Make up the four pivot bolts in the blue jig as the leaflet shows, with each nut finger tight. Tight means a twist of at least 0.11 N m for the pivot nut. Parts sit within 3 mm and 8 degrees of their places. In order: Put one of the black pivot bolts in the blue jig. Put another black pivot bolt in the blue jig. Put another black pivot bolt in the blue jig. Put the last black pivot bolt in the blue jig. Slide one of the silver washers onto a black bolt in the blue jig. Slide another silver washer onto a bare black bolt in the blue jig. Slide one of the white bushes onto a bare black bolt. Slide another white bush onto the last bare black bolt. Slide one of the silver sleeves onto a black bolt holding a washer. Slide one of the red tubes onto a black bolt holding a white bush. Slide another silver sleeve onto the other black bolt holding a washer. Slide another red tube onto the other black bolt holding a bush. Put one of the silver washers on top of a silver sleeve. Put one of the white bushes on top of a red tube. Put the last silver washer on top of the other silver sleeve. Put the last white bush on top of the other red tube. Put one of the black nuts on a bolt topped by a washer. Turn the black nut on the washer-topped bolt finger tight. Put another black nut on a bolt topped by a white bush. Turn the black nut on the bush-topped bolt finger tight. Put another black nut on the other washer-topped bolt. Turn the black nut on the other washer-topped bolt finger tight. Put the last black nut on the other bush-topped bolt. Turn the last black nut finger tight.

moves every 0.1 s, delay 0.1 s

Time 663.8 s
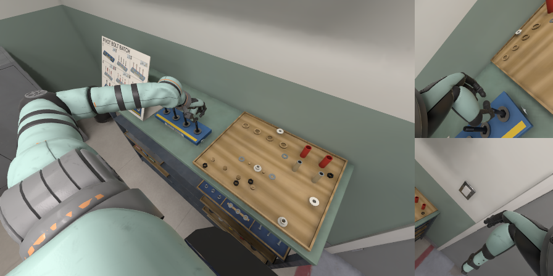C551 R627519247500600500565500576080t513490603i518589604m503590605e611518169 L484617379501600499438500422002t514474589i516452590m504466554e403559329 E540547

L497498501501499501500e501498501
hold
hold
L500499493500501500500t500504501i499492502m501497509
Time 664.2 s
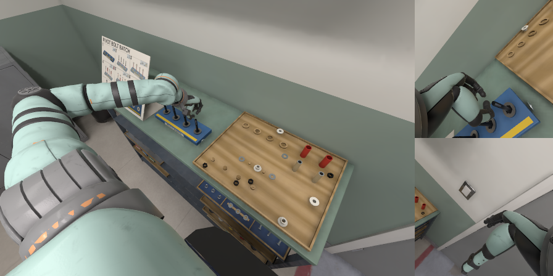C551 R627519247500600500565500576080t513490603i518589604m503590605e611518169 L483617379500600500438500421002t514474589i516452590m504466554e403558328 E540547

L499500487500502500500t500509502i498487502
L499506480500503500500i498488501
L500513474500504500500m500499502
L500524475500506500500t500502500
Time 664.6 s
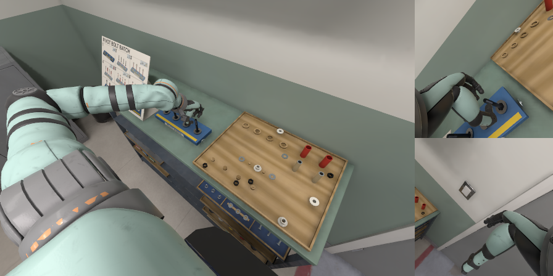C551 R627519247500600500565500576080t513490603i518589604m503590605e611518169 L483620371500600500435500424018t514482591i514439591m505463562e401558326 E540547

L500532480500506499500i500499500
L500531488500506499500
L499527494500505500500
L500518497
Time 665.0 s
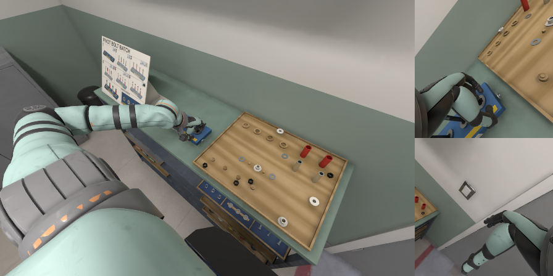C551 R627519247500600500565500576080t513490603i518589604m503590605e611518169 L483634365500600500428500430019t514483591i514438591m505463562e400569323 E540547

L500510499
hold
hold
hold
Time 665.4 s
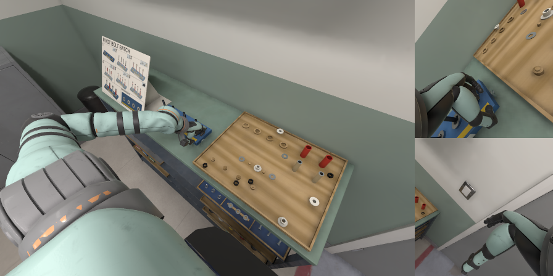C551 R627519247500600500565500576080t513490603i518589604m503590605e611518169 L483637365500600500428500430019t514483591i514438591m505463562e401571322 E540547

L499499499
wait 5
L500502498
L500506497
L500506497
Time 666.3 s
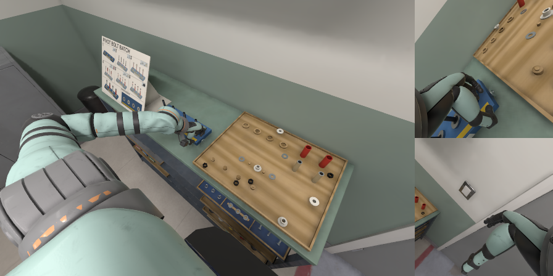C551 R627519247500600500565500576080t513490603i518589604m503590605e611518169 L483638365500600500428500430019t514483591i514438591m505463562e401573322 E540547

L500505497
L501503497
L502501497
L502500497
